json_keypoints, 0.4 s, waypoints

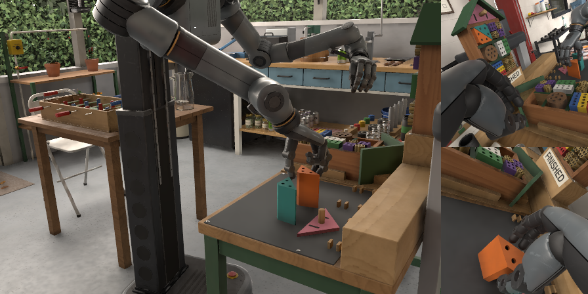R 509 -288 84, 0 1 -100, 72 70 1, 51, tips 17 14 124, 27 81 125, 6 82 125, -13 40 66. L 570 204 211, -7 -53 -85, -52 74 -42, 10, tips 17 -34 123, 25 -60 124, 6 -60 125, -14 -60 121. Base. Camera 702 -1224 441, -38 88 -29, 92 39 -3
{"right": {"points": [509.6, -289.5, 204.4, 483.9, -312.8, 84.1, 534.8, -263.2, 84.7], "thumb": [16.6, 13.6, 123.6], "index": [26.6, 80.8, 124.6], "middle": [5.6, 81.6, 124.5], "ring": [-13.1, 40.1, 65.9]}, "left": {"points": [578.8, 267.1, 312.1, 562.4, 214.7, 204.3, 578.0, 192.6, 216.8], "thumb": [16.5, -33.5, 123.4], "index": [24.7, -60.0, 124.4], "middle": [5.6, -59.6, 124.6], "ring": [-13.8, -60.3, 121.3]}, "base": [0.0, 0.0, 0.000]}

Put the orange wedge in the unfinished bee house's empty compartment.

{"right": {"points": [508.6, -289.2, 202.2, 487.4, -308.3, 82.0, 529.6, -267.2, 82.5], "thumb": [16.7, 21.7, 123.6], "index": [26.2, 74.4, 124.7], "middle": [5.6, 75.2, 124.5], "ring": [-13.1, 40.5, 65.2]}, "left": {"points": [578.7, 267.2, 312.1, 562.3, 214.7, 204.4, 577.8, 192.8, 216.8], "thumb": [16.4, -33.6, 123.8], "index": [24.5, -59.6, 125.3], "middle": [5.6, -60.4, 125.0], "ring": [-14.2, -60.2, 121.3]}}
